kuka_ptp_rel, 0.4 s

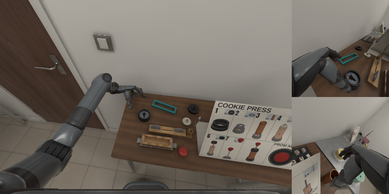R joints 93 136 -117 95 -115 53 -112, 299 -721 260, 0 -4 -100, 18 -98 4, 80, tips 16 -2 124, 28 95 125, 6 95 125, -13 40 67. L joints 24 18 -17 80 73 -72 -11, 556 49 93, -43 -51 -74, -76 65 -1, 92, tips 17 7 124, 29 -101 125, 6 -101 125, -13 -40 67. Torso joints 801. Base. Head 0 53. Camera 124 0 698, 61 0 -79, 0 -100 0

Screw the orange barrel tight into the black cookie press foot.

R: PTP_REL {A1 -7.81, A2 -9.54, A3 -9.42, A4 -10.29, A5 8.28, A6 -13.78, A7 4.06}
R: GRIP(79.9)
L: PTP_REL {A1 -0.03, A2 0.01, A3 0.04, A4 -0.09, A5 0.06, A6 0.02, A7 -0.14}
L: GRIP(92.2)
